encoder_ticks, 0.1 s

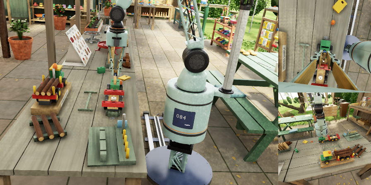R joints 75 15 139 -2 27 85, 144 -447 159, -1 0 -100, -37 93 0, 18. Torso joints 34. Base. Camera 1509 122 667, -88 -26 -40, -32 95 7
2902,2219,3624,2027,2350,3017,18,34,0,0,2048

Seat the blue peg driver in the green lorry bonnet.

2907,2233,3633,2049,2324,2993,0,34,0,0,2048
